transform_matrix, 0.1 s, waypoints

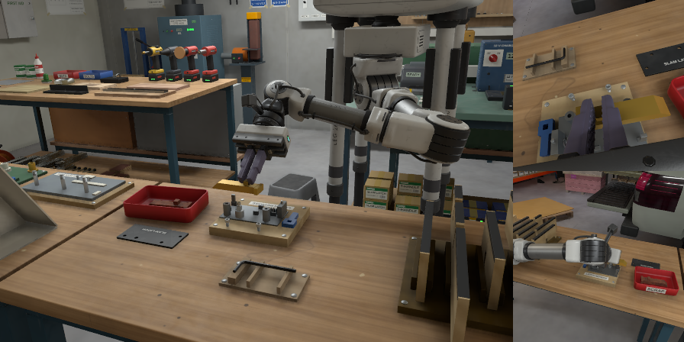R 787 -103 98, 82 9 -56, 11 -99 0, 10. Base. Camera 1494 338 404, -81 -48 -33, -50 87 -4
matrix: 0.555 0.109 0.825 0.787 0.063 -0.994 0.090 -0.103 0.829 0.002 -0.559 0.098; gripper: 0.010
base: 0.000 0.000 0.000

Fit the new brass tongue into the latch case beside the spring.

matrix: 0.562 0.137 0.816 0.779 0.076 -0.991 0.114 -0.099 0.824 -0.002 -0.567 0.088; gripper: 0.000
